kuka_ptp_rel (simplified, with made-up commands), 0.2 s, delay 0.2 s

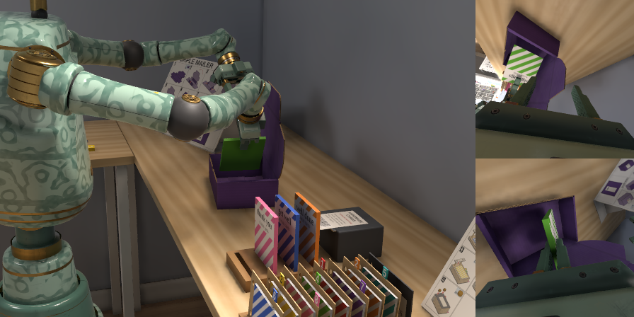R joints 80 21 -79 76 116 -72 71, 553 14 151, 4 60 -80, 4 80 60, 9. L joints 77 44 -61 69 130 -86 -29, 615 238 215, 23 -64 -73, 94 33 1, 70. Torso joints 363. Base. Camera 161 -1582 647, 22 92 -31, 97 -23 1

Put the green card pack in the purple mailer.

R: PTP_REL {A1 -2.17, A2 -1.99, A3 0.27, A4 -2.70, A5 -1.50, A6 2.16, A7 -2.43}
R: GRIP(7.8)
L: PTP_REL {A1 0.00, A2 -0.03, A3 0.01, A4 -0.07, A5 0.02, A6 -0.02, A7 -0.04}
